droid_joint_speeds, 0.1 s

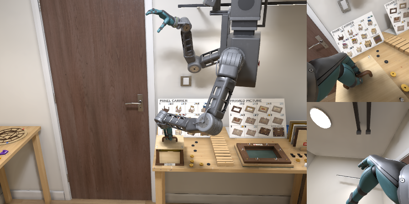R joints 61 7 -34 119 19 -56 50, 503 92 879, 53 77 -34, 48 6 88, 96, tips 15 -12 123, 21 106 124, 4 106 125, -13 107 122. L joints 8 32 -35 93 67 -62 -50, 395 128 152, -16 -6 -98, -29 96 -1, 2, tips 15 -37 125, 21 -54 126, 4 -53 125, -13 -52 122. Torso joints 699. Base. Camera -78 1636 992, 34 -87 -35, -94 -35 -3

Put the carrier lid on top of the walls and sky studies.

[0.00, 0.00, 0.00, 0.00, 0.00, 0.00, 0.00, 0.00, 0.000, 0.000, 0.000, 0.000, 0.000, 0.000, 0.000, 0.000, 0.000, 0.000, 0.000, 0.000, 0.00, 0.00, 0.00, 0.00, 0.00, 0.00, 0.00, 1.00, -0.010, 0.049, 0.014, -0.002, -0.043, 0.017, 0.000, 0.000, 0.000, 0.000, 0.000, 0.000, 0.000, 0.000, 0.000, 0.00]
